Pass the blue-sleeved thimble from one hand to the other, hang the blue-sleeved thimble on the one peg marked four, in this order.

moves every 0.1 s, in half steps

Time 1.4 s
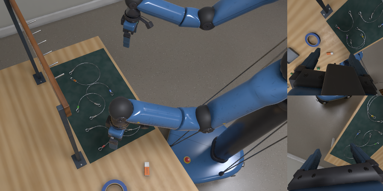C561 R512738457500600500469500405094e592689450 L504738333500600500530500595094e580703339

hold
B502498504
B506492513
B511484525
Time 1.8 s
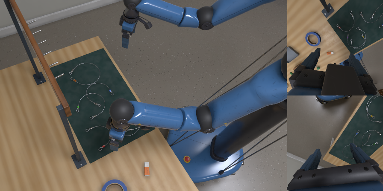C561 R510738455500600500472500404094e590689450 L505738331500600500528500596094e580703339

L499500504 B517477538
B523471549
B527466557
B530463564
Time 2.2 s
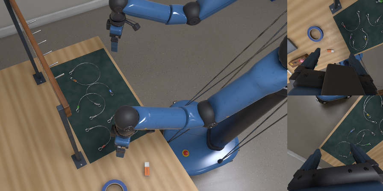C561 R494738448500600500487500401094e576688455 L509738325500600500512500599094e582703343

B532460569
B534459571
B534459572
B532461569
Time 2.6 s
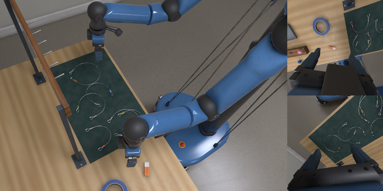C561 R475738433500600500509500400094e553688458 L517738316500600500490500600094e584703350

R500500500 B529463564
B526467557
B522472548
B517479536
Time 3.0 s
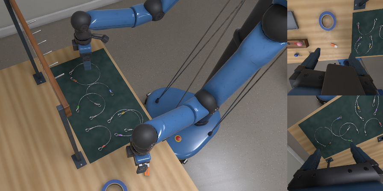C561 R463738420500600500526500403094e535688456 L523738311500600500474500597094e584703356

B511485525
B505493512
hold
hold
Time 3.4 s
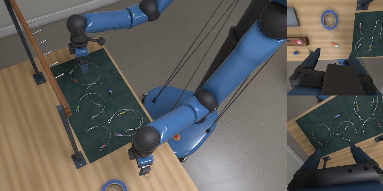C561 R461738417500600500529500404094e530689455 L524738310500600500471500596094e584703357

hold
hold
hold
R504508501500506500460
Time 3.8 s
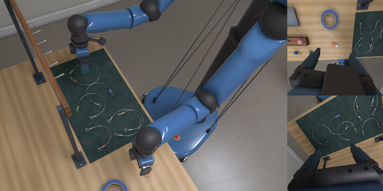C561 R461738417500600500528500404094e531689455 L525738310500600500471500596094e584703357

R514514500500512500460
R526524499500520500460
R536536499500528500500
R540544501500534500500
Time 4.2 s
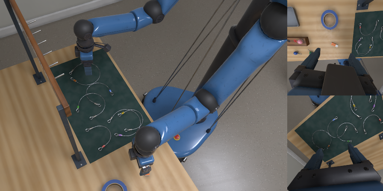C561 R468745417500600500510500401073e535692457 L525738310500600500471500596094e584703357

R540546501500536500460
R538546501500534500469
R538546501500534500500
R538546499500536500500
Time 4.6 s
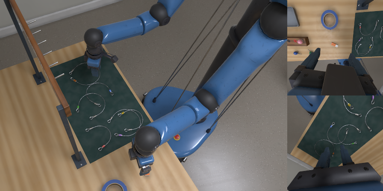C561 R476755417500600500483500401035e543698459 L525738310500600500471500596094e584703357

R536546499500536500500
R536546499498536500500
R534544499498536500500
R532544500500534500500
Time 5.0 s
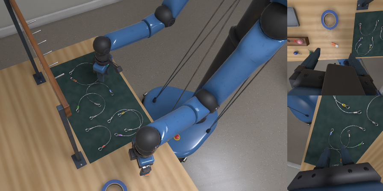C561 R484765416500600500457500410035e549701461 L525738310500600500471500596094e584703357

R530546500500534500500
R528546500500536500500
R526546500500536500500
R522546501500536500500
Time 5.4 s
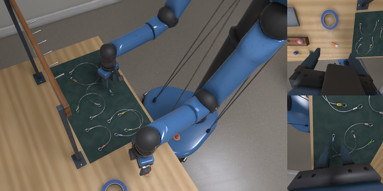C561 R490776416500600500434500425035e553703463 L525738310500600500471500596094e584703357

R520546501500534500500
R516544500500534500500
R512540500500532500500
R506528499498522500500
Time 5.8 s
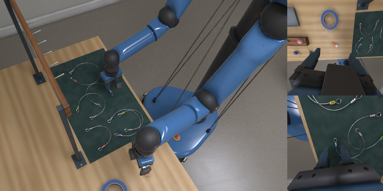C561 R493785416501600500417501444035e554703462 L525738310500600500471500596094e584703357

R502518500498514500500
R500508500
R500502500
hold
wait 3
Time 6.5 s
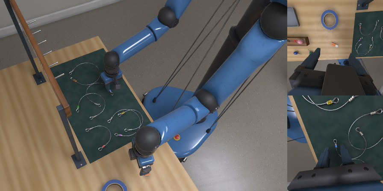C561 R493787416500600500415500447035e553703462 L525738310500600500471500596094e584703357

R495512507500502502488
R490528513
R488542516500502500500
R489548512
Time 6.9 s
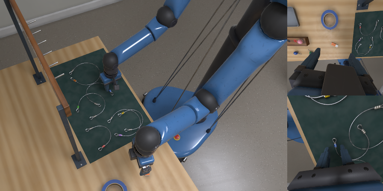C561 R491793418500600500414500448031e551702461 L525738310500600500471500596094e584703357

R495542505
R498528500
R500512500
R500502502
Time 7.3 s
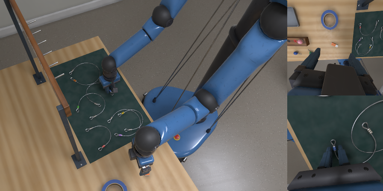C561 R491800419500600500414500449023e546699459 L525738310500600500471500596094e584703357

hold
hold
R500500500500500500478 L500500500500500500460
L500500500500500500460
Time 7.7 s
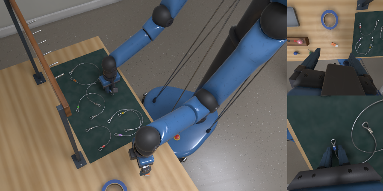C561 R491800419500600500414500449023e546699459 L525738310500600500471500596094e584703357

L500500500500500500460
hold
L500498500500500500460
L500498500500500500466
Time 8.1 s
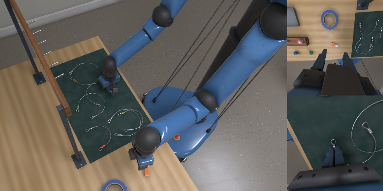C561 R491800419500600500414500449008e546699459 L525738310500600500471500596047e584703357

hold
hold
R500498500
R500488502496500499500 L499498504501502506500
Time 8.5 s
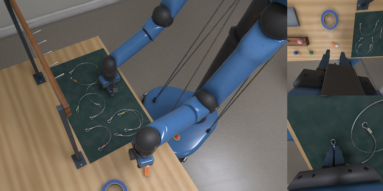C561 R490799419500600499414500449008e546699459 L524738310500600500471500596034e584703357

R499474504491500493500 L497496508500504512500
R497454508482500488500 L494490517501508520500
R495434509476498483500 L492486527504512528500
R497424508471496480500 L490482534504514532500
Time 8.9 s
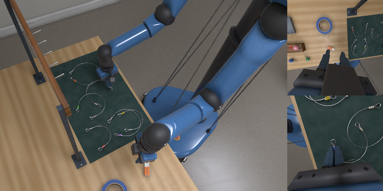C561 R490788421510598484415500448008e550703465 L523736314483598502479494597034e589705360

R497420504471498478500 L489478538505516534500
R498418500471498478500 L488476542505518534500
R499418496469498478500 L490476546507518533500
R503418492469498478500 L491472550507518533500
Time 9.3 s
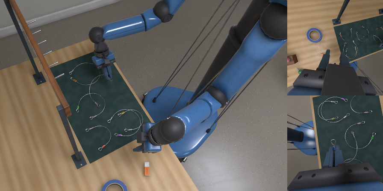C561 R489770421525589463416501447008e548703471 L520731324459591510494486599034e598708367

R505418489469496478500 L489470554506518531500
R506416485469496478500 L490468558508520531500
R508416481469496478500 L490466560510520531500
R511420476471496478500 L490464562510520531500
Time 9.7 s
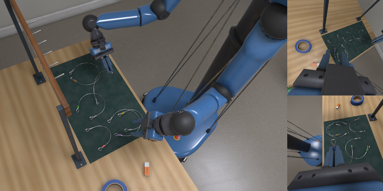C561 R491752417539573445417502444008e544702473 L518723337441578523513481597034e605710373

R514420472471496478500 L490464562508522531500
R516418468469496478500 L490464564508522531500
R519420463469496478500 L491464566510522529500
R521422459469496478500 L491464568510524529500
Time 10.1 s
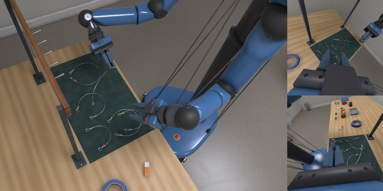C561 R495734409551552431419502441008e541700472 L516715351431561538533480592034e610711378

R522424455469496478500 L491462566508524529500
R526426450471496478500 L491464566510524529500
R527428448471496478500 L491466566510524529500
R527432446471496478500 L490468564510522529500
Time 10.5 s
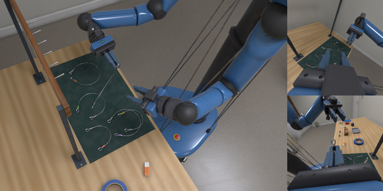C561 R500718398560526425422501438008e540699470 L514707366428542555554484583034e613711381

R525438448473496479500 L490468562510522529500
R519454463480498487500 L490470558510524529500
R511472476487500492500 L489474554508524529500
R507488489 L487480550508520529500
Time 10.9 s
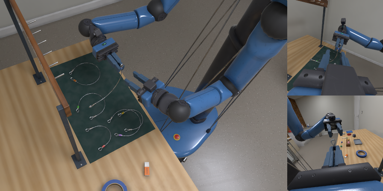C561 R504709391563510423423500436008e540698467 L511701379431522569570493571034e614711382

R503496496498498498500 L488484542510518527500
L490490528507514521500
L492494515504508514500
L497498506501504506500
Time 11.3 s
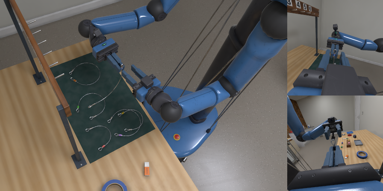C561 R504709390564509424423500436008e540698466 L509699384436509576576500565034e613711381

L500500502500502502500
hold
hold
hold
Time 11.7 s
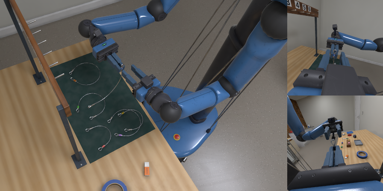C561 R504709391564509424423500436008e540698466 L509699384436509576577500564034e613711381

hold
L495500509500500500493
L490502517
L483504524502502500500
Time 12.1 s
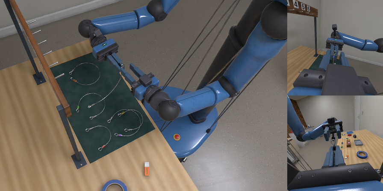C561 R504709390564509424423500436008e540698466 L507700387436509576577500564027e613711381

L478504529
L479502527
L484500518
hold
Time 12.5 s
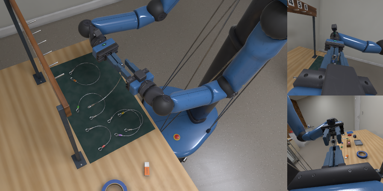C561 R504709391564509424423500436008e540698466 L503700392437508577577499564027e611711380

R500498500 L500500502
hold
hold
L500498500
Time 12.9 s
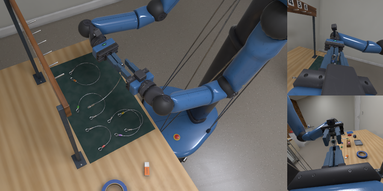C561 R504709391564509424423500436008e540698466 L503700392437508577577499564027e611711380

hold
hold
L500498500
hold
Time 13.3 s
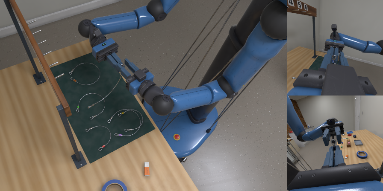C561 R504709391564509424423500436008e540698466 L503700392437508577577499564027e611711380

hold
hold
L500500500500500500473
hold
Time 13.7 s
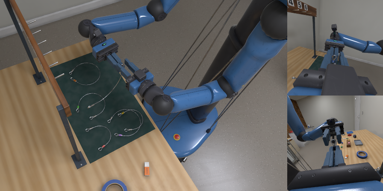C561 R504709391564509424423500436008e540698466 L503700392437508577577499564027e611711380

hold
hold
hold
hold
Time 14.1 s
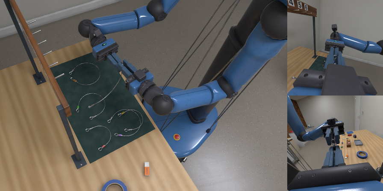C561 R504709391564509424423500436008e540698466 L503700392437508577577499564014e611711380

hold
hold
R500500500500502500527
hold
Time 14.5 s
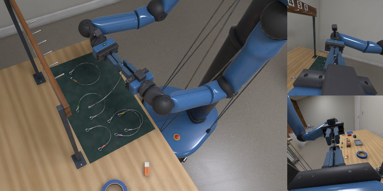C561 R504709391564509423423500436008e540698467 L503700392437508577577499564014e611711380

L502498500
hold
hold
hold
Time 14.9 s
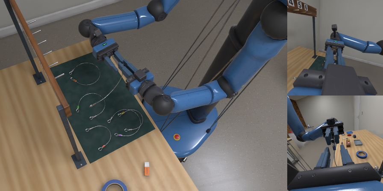C561 R504709391563509423423500436035e540698467 L503700392437508577577499564014e611711380

R497498504
R492498513
R481498527500502500500 L498498500500498500500
R468500545500508500500 L492494499502492500500
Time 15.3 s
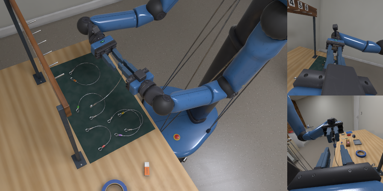C561 R501708395562509422422500438035e539698468 L503700392436508576576499565014e611711380

R458504560500516500500 L482488498506486497500
R457510570500522500500 L471482496510478497500
R461512568498526500500 L463476495511472494500
R468512559498526500500 L461472495513468494500
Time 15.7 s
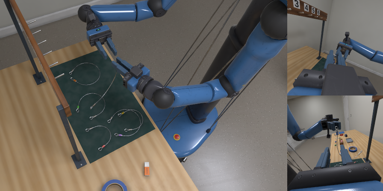C561 R491711410548509412412500452035e541700476 L496696391423506564564491577014e613711381

R476510546500522500500 L459472493513468494500
R486508530500516500500 L457474494513466494500
R494506515500510500500 L455474494513466494500
R499502504 L455476496513466494500
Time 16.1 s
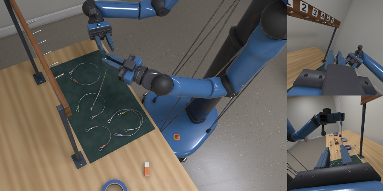C561 R489712416538509408408500462035e546703480 L486690389410504543542480589014e613711381

L455476498513468494500
L458476500511470494500
R500500500 L460476499511472494500
L464480501512474496500
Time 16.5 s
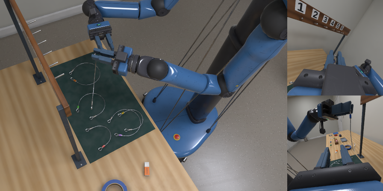C561 R489712415538509408408500462035e546703480 L476685389403505523520471593014e609711381

L464482501510474497500
L464482501509474495500
L462480503511474494500
L458480504511472494500
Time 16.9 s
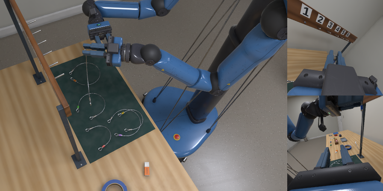C561 R489712415538509408408500462035e545703480 L468681390400507504501463593014e600710382

L454480504513470494500
L452478506513468494500
L450478507513466494500
L451476509513466494500
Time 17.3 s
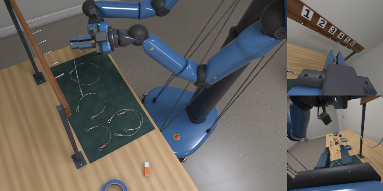C561 R489712415538509408408500462035e545703480 L457676392403512480477454586014e585706387

L451476511513468494500
L453480510513470494500
L461484509511474494500
L473488508507482495500
